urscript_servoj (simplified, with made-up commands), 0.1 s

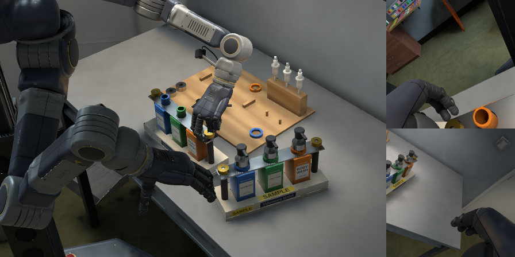R joints 107 57 -40 99 81 -108 -35, 270 -521 384, 0 0 -100, 98 20 0, 96, tips 15 -12 123, 21 106 124, 4 106 125, -13 107 122, -28 104 102. L joints 2 61 -79 53 98 -83 -98, 417 -65 145, 0 -1 -100, 79 61 -1, 30, tips 14 -24 125, 24 -69 125, 6 -69 126, -9 -39 59, -22 -41 53. Torso joints 704. Base. Camera 212 -1287 1160, 11 77 -63, 98 -19 -7
right: servoj([1.8614, 0.9953, -0.6988, 1.7271, 1.4141, -1.8929, -0.6117])
right: rq_move(0)
right: set_thumb([0.015, -0.012, 0.123])
right: set_index([0.021, 0.106, 0.124])
right: set_middle([0.004, 0.106, 0.125])
right: set_ring([-0.013, 0.107, 0.122])
right: set_little([-0.028, 0.104, 0.102])
left: servoj([0.0286, 1.0571, -1.3825, 0.9167, 1.7088, -1.4450, -1.7024])
left: rq_move(174)
left: set_thumb([0.014, -0.024, 0.125])
left: set_index([0.024, -0.069, 0.125])
left: set_middle([0.006, -0.069, 0.126])
left: set_ring([-0.009, -0.039, 0.059])
left: set_little([-0.022, -0.041, 0.053])
set_torso([0.704])
set_base([0.000, 0.000, 0.0000])

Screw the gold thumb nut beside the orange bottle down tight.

right: servoj([1.8598, 0.9957, -0.6997, 1.7244, 1.4129, -1.8917, -0.6128])
left: servoj([0.0275, 1.0573, -1.3826, 0.9156, 1.7069, -1.4420, -1.6991])
left: rq_move(167)
left: set_thumb([0.015, -0.023, 0.124])
left: set_index([0.024, -0.071, 0.125])
left: set_middle([0.006, -0.071, 0.125])
left: set_ring([-0.010, -0.040, 0.063])
left: set_little([-0.022, -0.041, 0.056])
set_base([0.000, 0.000, -0.0002])
